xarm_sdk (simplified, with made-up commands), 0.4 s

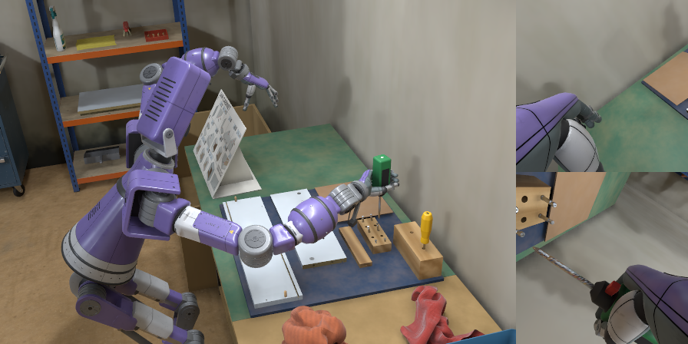R 805 -206 1053, 99 -7 -8, 7 100 -5, 0, tips 15 43 120, 20 56 120, 3 47 121, -12 52 118. L 503 364 1128, 0 0 -100, -100 1 0, 96, tips 15 12 123, 21 -106 124, 4 -106 125, -13 -107 122. Base. Camera 136 -1660 1999, 14 86 -49, 98 -20 -6
right.set_servo_cartesian([805.2, -205.8, 1053.4, -149.3, 84.9, -153.5])
right.set_gripper_position(0)
right.move_thumb(14.7, 43.3, 120.3)
right.move_index(19.6, 56.2, 119.9)
right.move_middle(3.4, 47.4, 120.8)
right.move_ring(-12.2, 51.6, 117.7)
left.set_servo_cartesian([503.4, 364.0, 1128.2, 179.9, 0.0, -90.6])
left.set_gripper_position(850)
left.move_thumb(15.0, 12.0, 123.1)
left.move_index(21.1, -105.7, 124.2)
left.move_middle(4.0, -106.2, 125.3)
left.move_ring(-12.6, -106.9, 121.5)
base.move(0.0, 0.0, 0.0)

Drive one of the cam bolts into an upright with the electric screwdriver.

right.set_servo_cartesian([801.3, -204.5, 1054.0, -142.5, 85.9, -146.7])
right.move_thumb(16.9, 76.2, 101.3)
right.move_index(20.1, 42.3, 115.1)
right.move_middle(5.0, 39.8, 117.1)
right.move_ring(-12.3, 49.9, 117.2)
left.set_servo_cartesian([503.2, 364.0, 1128.4, 180.0, -0.1, -90.6])
base.move(0.0, -0.1, 0.0)
